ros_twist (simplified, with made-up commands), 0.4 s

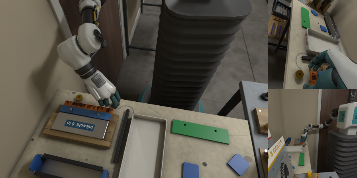R 383 -363 61, 0 0 -100, 60 80 0, 39, tips 15 20 124, 24 73 125, 7 73 125, -10 41 65, -21 39 59. Base. Camera 709 -241 610, -57 -5 -82, -6 100 -2

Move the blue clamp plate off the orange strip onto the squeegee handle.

twist: {linear: {x: 0.041, y: -0.054, z: 0.019}, angular: {x: 0.01, y: -0.01, z: -0.74}}
gripper: {position: 0.038}
thumb: {thumb_x: 0.000, thumb_y: 0.000, thumb_z: 0.000}
index: {index_x: 0.000, index_y: 0.000, index_z: 0.000}
middle: {middle_x: 0.000, middle_y: 0.000, middle_z: 0.000}
ring: {ring_x: 0.000, ring_y: 0.000, ring_z: 0.000}
little: {little_x: 0.000, little_y: 0.000, little_z: 0.000}
cmd_vel: {linear: {x: 0.000, y: 0.000}, angular: {z: 0.000}}
